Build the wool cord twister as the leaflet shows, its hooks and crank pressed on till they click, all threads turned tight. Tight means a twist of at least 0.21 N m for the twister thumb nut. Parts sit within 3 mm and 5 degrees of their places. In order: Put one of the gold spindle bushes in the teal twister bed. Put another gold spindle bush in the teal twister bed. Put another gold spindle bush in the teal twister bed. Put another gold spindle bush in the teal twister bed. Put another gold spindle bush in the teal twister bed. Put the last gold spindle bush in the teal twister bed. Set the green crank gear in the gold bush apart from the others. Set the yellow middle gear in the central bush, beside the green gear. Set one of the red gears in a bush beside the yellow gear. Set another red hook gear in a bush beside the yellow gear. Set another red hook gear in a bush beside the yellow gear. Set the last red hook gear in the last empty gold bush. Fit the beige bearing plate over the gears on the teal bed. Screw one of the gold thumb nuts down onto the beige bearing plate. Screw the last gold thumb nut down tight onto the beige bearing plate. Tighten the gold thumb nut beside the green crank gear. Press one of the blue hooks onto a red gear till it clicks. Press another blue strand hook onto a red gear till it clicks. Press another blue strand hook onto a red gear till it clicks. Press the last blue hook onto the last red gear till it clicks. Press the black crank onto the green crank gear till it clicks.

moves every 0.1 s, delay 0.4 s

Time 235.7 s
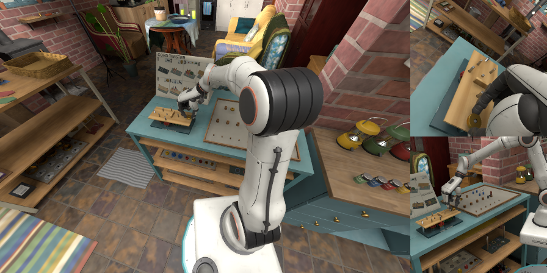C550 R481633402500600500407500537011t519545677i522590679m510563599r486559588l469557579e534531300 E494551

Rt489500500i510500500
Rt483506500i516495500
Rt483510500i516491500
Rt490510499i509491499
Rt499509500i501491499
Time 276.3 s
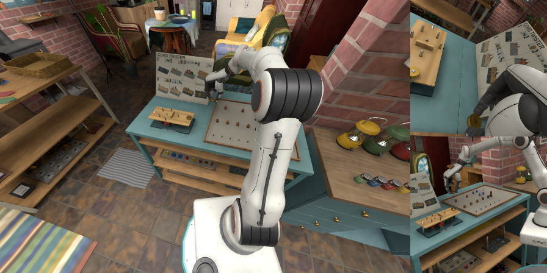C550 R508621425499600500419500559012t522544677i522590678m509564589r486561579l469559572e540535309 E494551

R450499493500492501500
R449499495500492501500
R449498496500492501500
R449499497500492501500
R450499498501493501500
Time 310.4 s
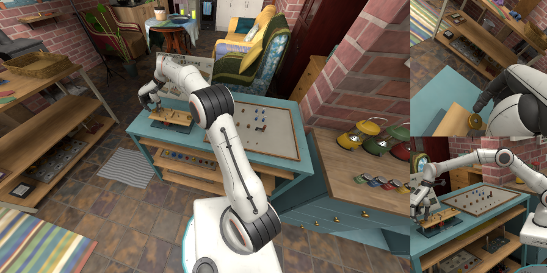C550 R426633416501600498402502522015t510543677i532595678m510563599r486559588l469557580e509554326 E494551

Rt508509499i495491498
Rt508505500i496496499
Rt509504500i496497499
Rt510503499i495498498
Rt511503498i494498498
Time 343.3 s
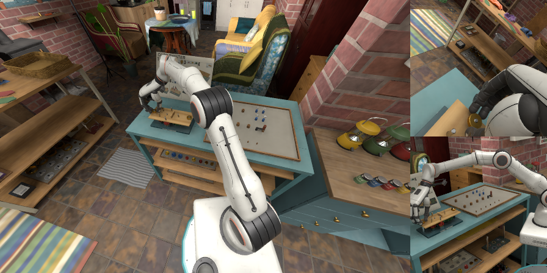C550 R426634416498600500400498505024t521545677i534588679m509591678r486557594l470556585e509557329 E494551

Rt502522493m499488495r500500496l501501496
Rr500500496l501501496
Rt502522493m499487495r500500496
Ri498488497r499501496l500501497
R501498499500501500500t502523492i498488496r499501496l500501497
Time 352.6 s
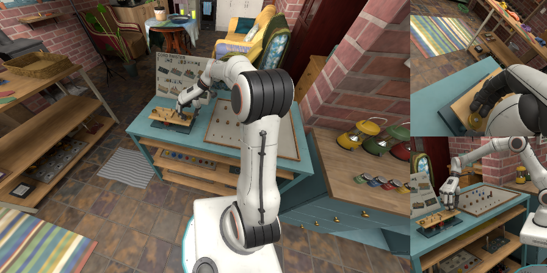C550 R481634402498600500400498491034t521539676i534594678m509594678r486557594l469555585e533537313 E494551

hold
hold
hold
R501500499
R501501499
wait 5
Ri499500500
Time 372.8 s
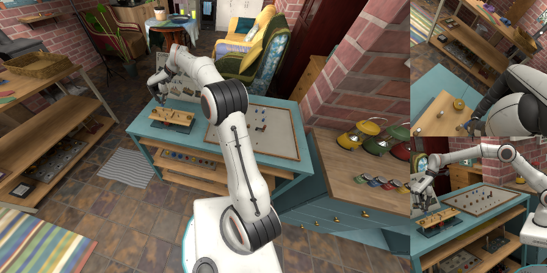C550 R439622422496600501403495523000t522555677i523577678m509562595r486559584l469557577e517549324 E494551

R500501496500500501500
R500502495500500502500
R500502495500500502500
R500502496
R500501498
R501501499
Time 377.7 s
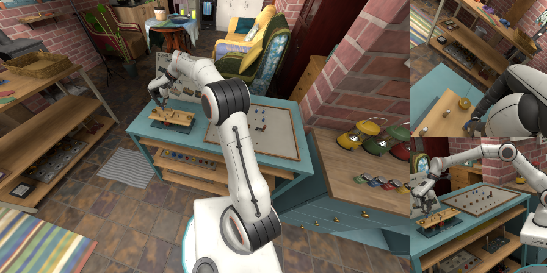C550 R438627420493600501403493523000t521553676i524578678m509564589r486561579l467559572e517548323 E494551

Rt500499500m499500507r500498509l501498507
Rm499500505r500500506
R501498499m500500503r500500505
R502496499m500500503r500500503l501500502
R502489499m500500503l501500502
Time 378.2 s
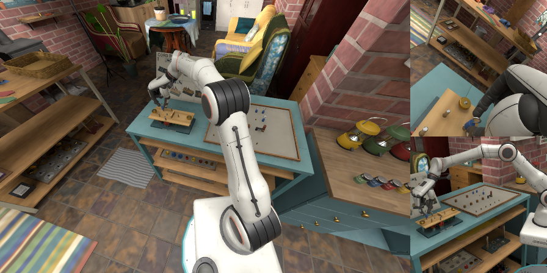C550 R438627420493600501403493523007t521546676i522586678m509562599r485559586l469557577e517548323 E494551

R501483499m500500503r500499502l501500502
R501481499m500500503r500499502l500500502
R501481499t500497500i499503500
R503478499t500491500i499509500l501499501
R507477499t500488500i499511500
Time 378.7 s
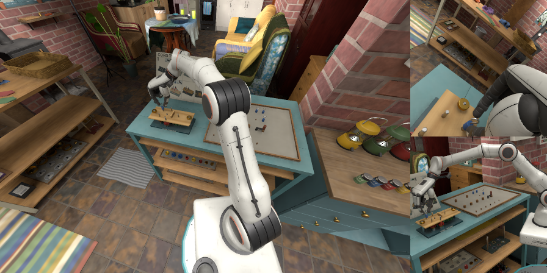C550 R438623420493600501403493523006t521547676i522586678m509562603r486558592l470556583e517547323 E494551

R517483501500502500500i500509500
R529491502500505500500
R541496503500507500500
R549498503500509500500
R552499503499510500500
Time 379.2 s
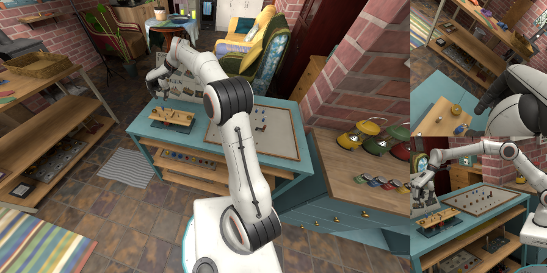C550 R442612421493600501403493524022t521536677i521596678m509562605r486557593l470555584e519545321 E494551

R552499504499510499500
R552499504500511499500
R553499504500511499500
R552499503500511499500
R552499504500512499500
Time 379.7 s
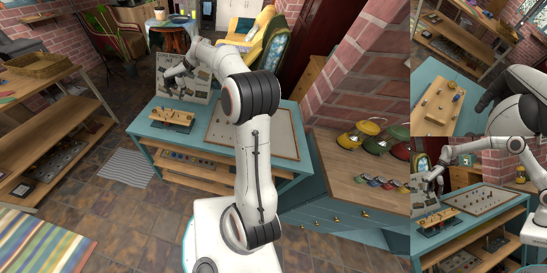C550 R467612423493600502409493540024t521535676i522598678m509562605r486557593l470555584e529538313 E494551

R552499504500512498500
R553499504499512498500
R552499504499513499500
R552499504500513499500
R551499503500513498500
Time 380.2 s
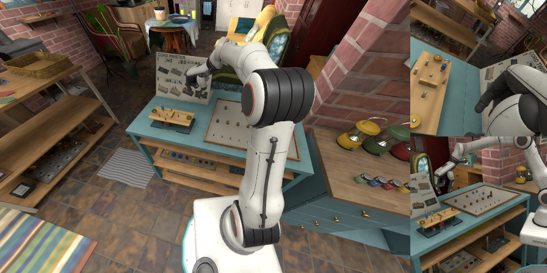C550 R496612426494600504420493560024t521535676i522598678m509562605r486557593l470555584e538533306 E494551

R552499503500513498500
R552500504500513499500
R551499505500513499500
R551499504500512499500
R552499504500512499500
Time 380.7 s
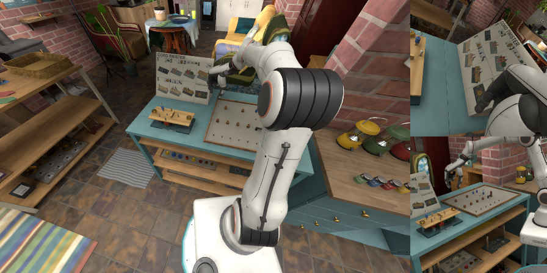C550 R525612428496600504438494578024t521535676i522598678m509562605r486557593l470555584e543531301 E494551

R552499504500513499500
R552498504500513498500
R550499503500512498500
R550500504500511499500
R551504504500511499500
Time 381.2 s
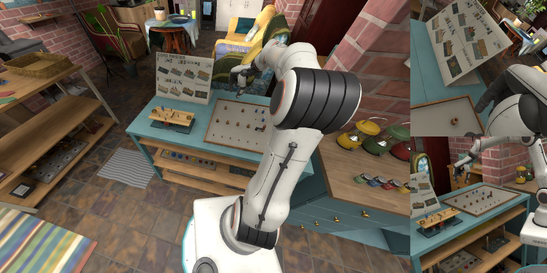C550 R553612431496600505459494591024t521535676i522598678m509562605r486557593l470555584e549532301 E494551

R549510504500511499500
R542520503500510499500
R534530502500509498500
R523539501500508498500
R513541501501507499500
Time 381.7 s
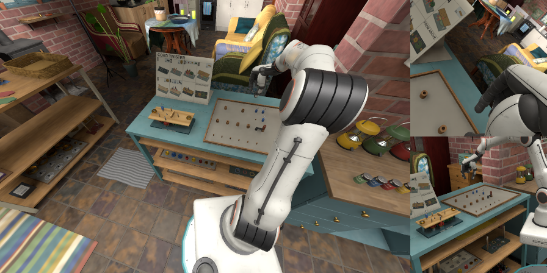C550 R581614434498600505479495598024t521535676i522598678m509562605r486557593l470555584e556534305 E494551

R505535500501504499500
R500523499
R498511499
hold
hold
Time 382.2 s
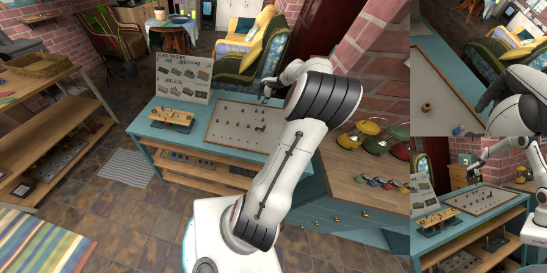C550 R593635435499600504493496600024t521535676i522598678m509562605r486557593l470555584e560538310 E494551

R499499499500501500500
hold
R499500499t500504500i499496500
R498505499500502500500t501506500i500494500
R497510498500504500500i500494500
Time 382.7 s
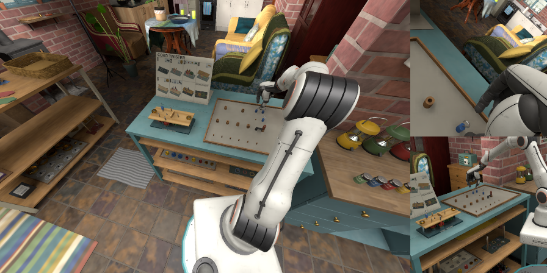C550 R593636435499600505493495600024t521535676i522598678m509562605r486557593l470555584e560538311 E494551

R497514498500504500500t500504500i500493500
R499515499t500504500
R500513500
R500509499t500499500i500498499
Rt500503499i501495498m500500499r500500499l500501499
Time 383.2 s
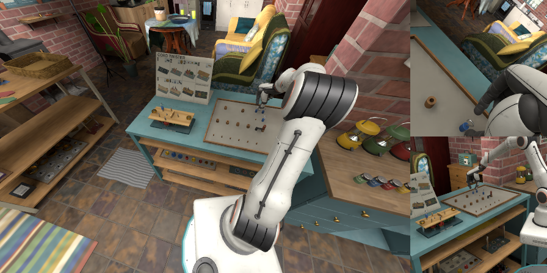C550 R592641434499600504498496600015t522540676i522591678m509562605r486557593l470555584e560538311 E494551

R499500499t500502500i500501500m500500501r500500501l500500501
Ri500502500l500500501
R500499499500501500500i500500501r500500501
R500499499t499504500i500496500
hold
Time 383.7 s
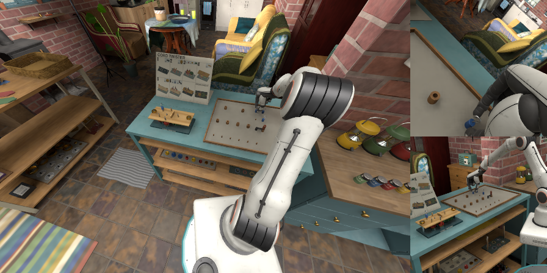C550 R592645435500600504498496600008t522544676i522585677m509562605r486557593l470556584e560539313 E494551

Rt500504500i500495500
Rt500504500i500496500
Ri500496500
Rt500504500i501495500
Rt500504500i501495500
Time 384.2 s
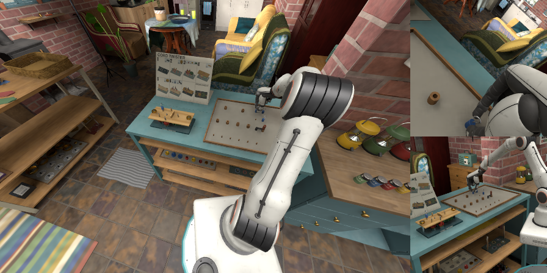C550 R592645435500600504499496600003t521548676i522583678m509562606r486557594l470555585e560539313 E494551

Rt500504500i501495500
Rt500504500i499500500
Rt500501500i500498500
Rt500504499i501494498m500500498r500500498l500500498
Rt501507497i502490496m500499495r500500496l501500496
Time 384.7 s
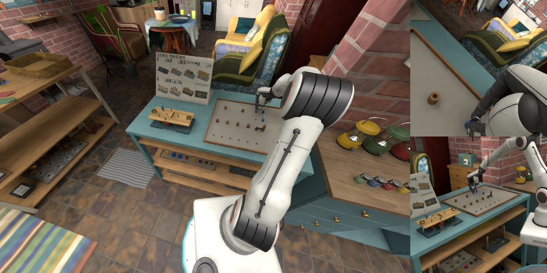C550 R592645435500600504499496600000t521554677i523577679m509562606r486557594l470555585e560539313 E494551

Ri502490496r500500496l501501496
Rt501509497i501491497m500500495r500500496l502501496
Rm500500495r500500496l501501496
Rr500500496
Rm500500496r500501496l500501497
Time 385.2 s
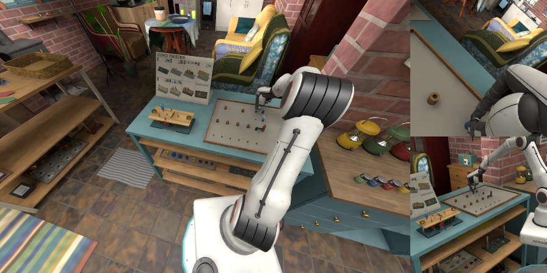C550 R592645435500600504499496600000t521555676i524575678m509561601r486557590l470556581e560539313 E494551

Rm500500496r500501496l500501497
hold
Rm500500496r500501496l500501497
hold
R499499499m500501497r499501497l500501498
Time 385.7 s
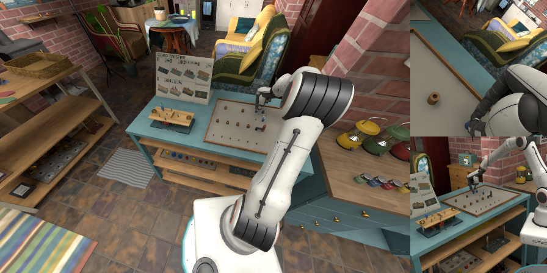C550 R592645435500600504499496600000t521555676i523575678m509562594r486558584l470557576e560539313 E494551

hold
Rm500502498r499502498l500501499
hold
hold
R499493498
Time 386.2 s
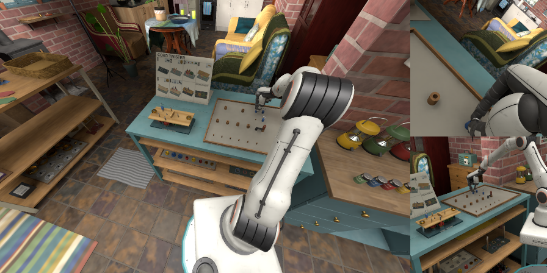C550 R592645435500600504499496600000t521555676i523575678m509563591r486559581l469559573e560539313 E494551

R499483498
R497469499500498499500
R494458499500495500500
R486454498500492500500
R478457497500492500500
R467465496500491500500
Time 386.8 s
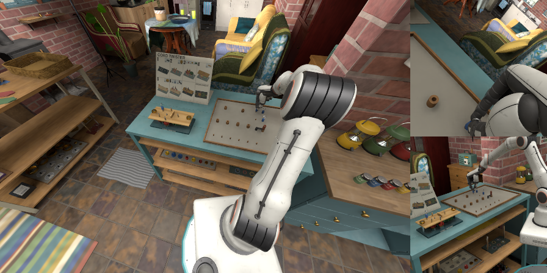C550 R591638434500600505498495600000t521555676i523575678m509564589r485560580l469560572e559538310 E494551

R458474495499490500500
R452484495499490501500
R449492495499489501500
R447497495500488501500
R447498495500488501500
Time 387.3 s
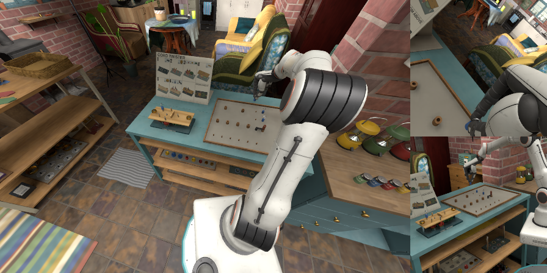C550 R577618433500600505482495598000t521555676i523575678m509564589r485560580l469560572e553533303 E494551

R448500494499489501500t503508498r500501500
R447499495500488501500
R447499495500488501500
R449500494500488501500
R448500494500488501500
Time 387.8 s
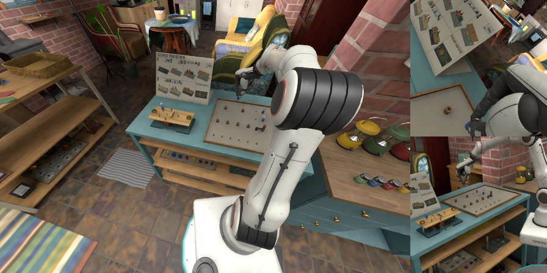C550 R549616431499600504462496592000t521555676i523575678m509564589r485560580l469560572e547531300 E494551

R448499495500488501500
R449499495500488501500
R448500495500488502500
R447499495500488502500
R449499495500489501500
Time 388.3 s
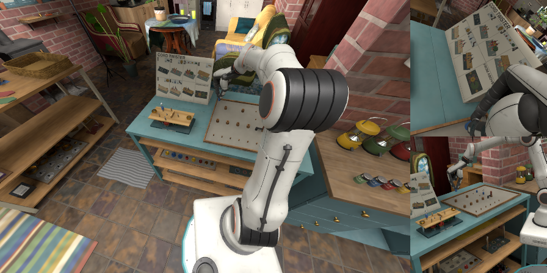C550 R520616428499600504442496581000t521555676i523575678m509564589r486561580l469560572e541531301 E494551

R449499494500489501500
R448499494500489501500
R449499495500489501500
R449499495500490501500
R449499496500491502500
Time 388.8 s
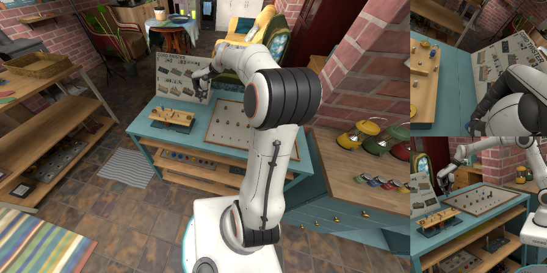C550 R491616426498600503425496566000t521555676i523575678m509564589r486561580l469560572e535533305 E494551

R449499495500491502500
R457501496500493501500
R467504496501495501500
R480510498501497502500
R492515499
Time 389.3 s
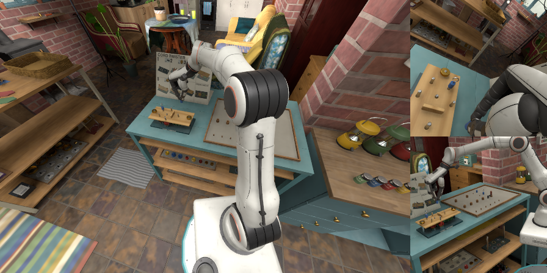C550 R462616423497600502414497551000t521555676i523575678m509564589r486561580l469560572e527538312 E494551

R500514500500500501500
hold
hold
hold
R501499499
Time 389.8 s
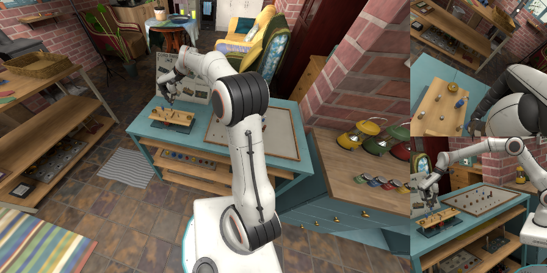C550 R452623422497600501411496546000t521555676i523575678m509564589r486561580l469560572e523541316 E494551

hold
hold
R502498499
hold
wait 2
R500500498
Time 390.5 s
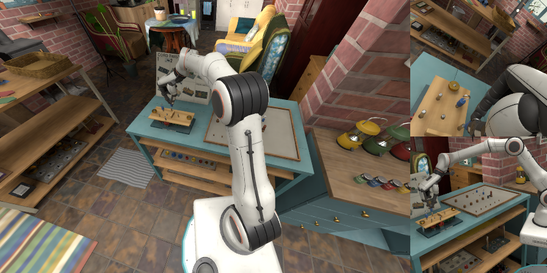C550 R452622422496600502411496546000t521555676i523575678m509564589r486561580l469560572e523540316 E494551

R499501497
R499501496t502509497i501493498
R499501496
R499501497
R500501498
R501501499t502506498r500501499
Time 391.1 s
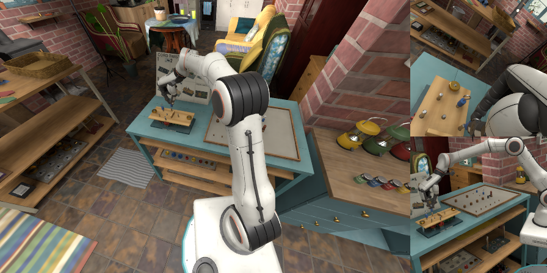C550 R452623422496600502411496546000t521555676i523575678m509564589r486561580l469560572e523540315 E494551

R501501499t502504499i501496498m500500501r500500501l501499501
R501502499t502503500i501497499m500499503r500499503l501499503
R501503499t502504499m500499505r500498504l501498504
R501503499r500499503
R502503499i500496499m500499503r500499502l501499502
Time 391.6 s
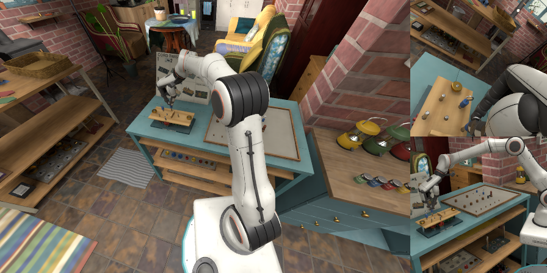C550 R451624421496600502411496546000t521556676i523575678m509564589r486561580l469559572e522540315 E494551

hold
R501500499
hold
hold
hold
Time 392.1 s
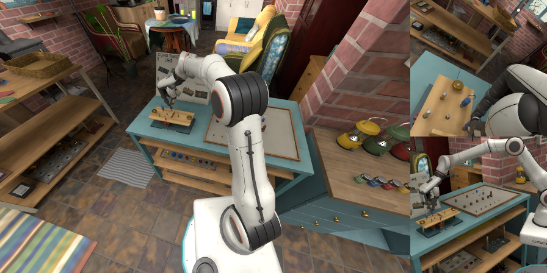C550 R451626421496600502411496546000t522556676i523576679m509562595r486559584l469557576e522540315 E494551

R501501499
R501502499
R501504499t501504499i501495499m500500501r500500501
R501505499t501505499i501495498m500501500r499500500
R501507499i501494498m500501499r500501499l500501499
R502508499t501507498i501493498m500501497r500501497l500501498
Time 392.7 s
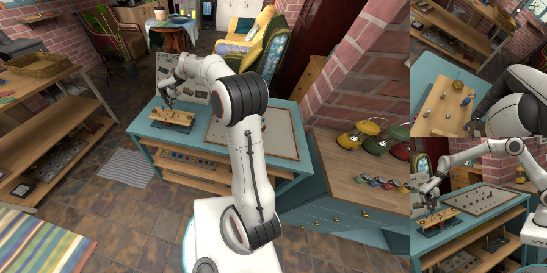C550 R451626421496600502411496546000t522555676i523576679m509562595r486559585l470557577e522540315 E494551

R502510499t501508498i501493498m500500496r500501496l500501497
R501511499t501508497i501491497m500500496l500501497
R501512499t500508498m500501497r499501497
R502514499m500501498
R502516498
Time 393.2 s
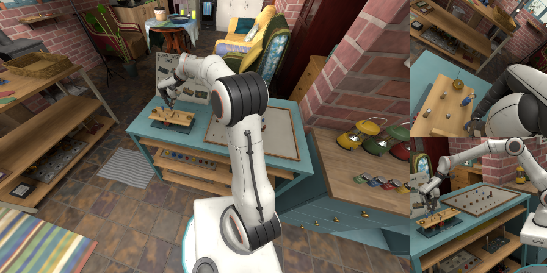C550 R451627421496600502411495546000t522555676i523575679m509563593r486560582l469558575e522541316 E494551

R501500500500500500500
R501499500
hold
Rt501508497m500500499r500501499
R501501499
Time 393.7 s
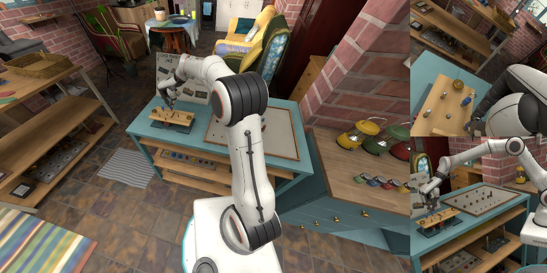C551 R448631417495600502411495546000t521555677i523575678m509564590r485560580l469559573e520545312 E494551

Rl501501499
R501499499
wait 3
Rt501507498i501493498
Rt500502499i500497499
Rt500499500i500501500l500500501
Rt500499500i500501500l500500501
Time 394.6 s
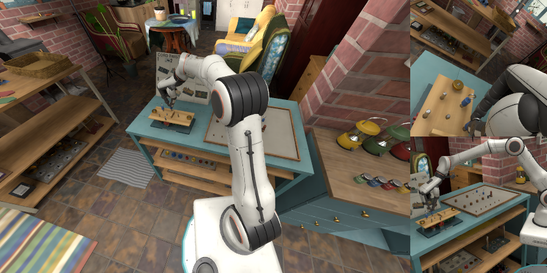C550 R451626421495600502411495546000t521555676i523575678m509564589r485561579l469560572e522540315 E494551

Rt500499500i500502500l501500500
Rt500498500i500503500l501500500
Rt500495500i499507500m500499502r500499501l501499501
Rt500491500i498511499m500498507r501497504l500498505
Rt500491500i498508500m500499505r501498505l501496507
Rt500496500i499504500m499499510r501498509l500498504
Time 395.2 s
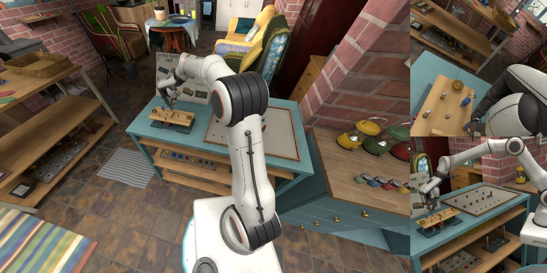C550 R451627421496600502411495546000t521553676i523577678m509564589r485561579l469560572e522540315 E494551

R501498499t500501500m499500506r500499507l502497505
Rm499501506r499499504l501498504
R502497499499500500500m500500503r499500503
R502491499m500500503r499500503l500500502
R502485499i501500500m500500503r500500503l501501502
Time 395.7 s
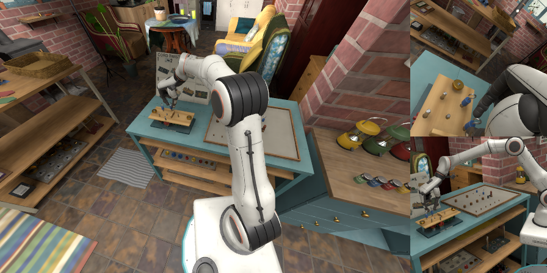C550 R451627421496600502411495546008t521545676i522586678m509562600r487558589l470555580e522540315 E494551

R501481499m499500503r500500502
R501481499t500497500i500503500l500501502
R502479499t500492500i499508500
R505476499t500489500i499511500
R516481498500502500500
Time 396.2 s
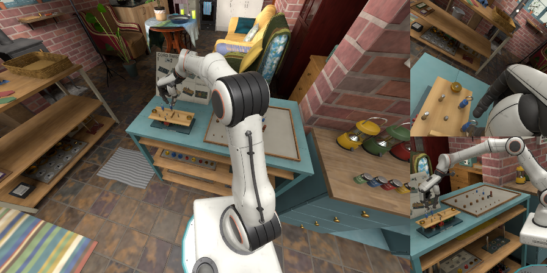C550 R451621421496600502411495546007t521546676i523586678m509562604r486557593l470555584e523540314 E494551

R529490497500504500500
R541496497500506500500i500502500
R550497497500508500500
R553499496499509500500
R554499496499510499500
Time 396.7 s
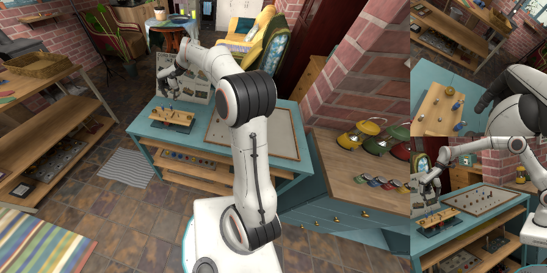C550 R460612421496600502413495550023t521535676i522597678m508562605r486558593l469556585e526537311 E494551

R553499495500510499500
R554499495500511499500
R555499496499511499500
R554499496499511499500
R553499496500511498500
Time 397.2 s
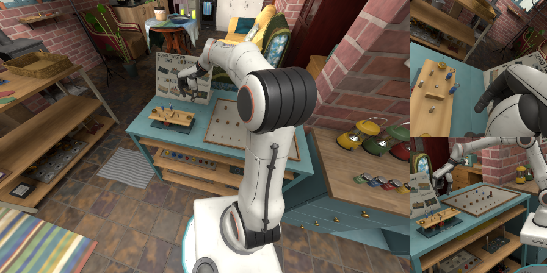C550 R489612419495600503424494565024t521535676i523598678m508562605r486558593l469556585e535531300 E494551

R553499496500512498500
R554499496499512499500
R554500496499512499500
R554500496500512498500
R553499496500512498500
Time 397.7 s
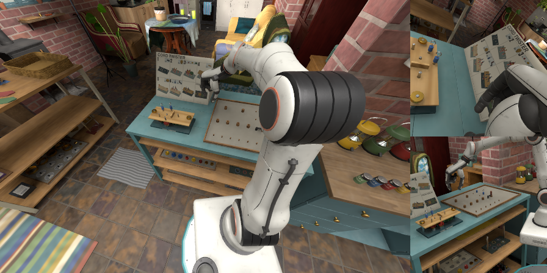C550 R515611418496600504439495579024t521535676i523598678m508562605r486558593l469556585e541528291 E494551

R554499496499512499500
R553500496499512499500
R553500497500512498500
R554499496500512498500
R554499496500512499500
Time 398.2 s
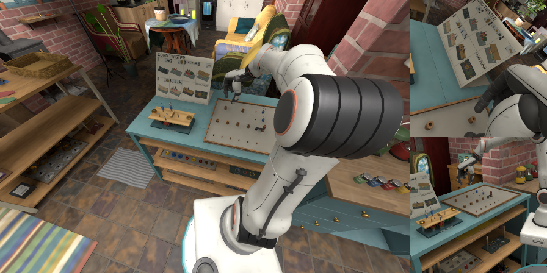C550 R545611416497600504458495591024t521535676i523598678m508562605r486558593l469556585e544527287 E494551

R553499497500511499500
R553503497499510498500
R552508497499510498500
R546517497500510499500
R539528497500509499500
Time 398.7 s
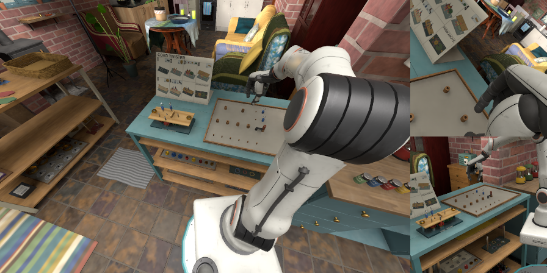C550 R577612414498600504482496598024t521535676i523598678m508562605r486558593l469556585e548527287 E494551

R527538498500508499500
R516543498500508498500
R507537498
R501527499501502499500
R499514500
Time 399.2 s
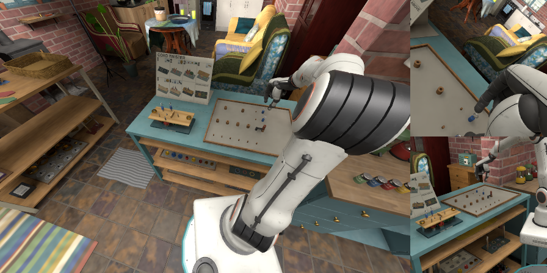C550 R597623413499600503497497600024t521535676i523598678m508562605r486558593l469556585e554529292 E494551

R499504500
hold
hold
hold
hold
